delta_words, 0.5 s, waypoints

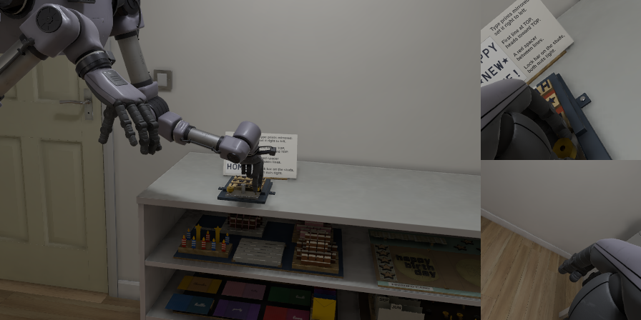R -204 213 893, 0 100 0, 90 0 -43, 96, tips 15 -12 123, 26 105 124, 5 106 125, -16 106 122, -40 102 103. L 72 510 1554, 3 100 -1, -19 0 -98, 17, tips 14 -30 124, 22 -63 126, 5 -62 125, -12 -43 56, -28 -40 51. Base. Camera 558, 1 26 97, 100 -4 0

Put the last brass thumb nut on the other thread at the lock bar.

R left 1 down 1 away 1 L left 2 down 8 tipnear 1 tipright 3 close 14t502486496i499508498m500504498r500501501l500501501 B500500500
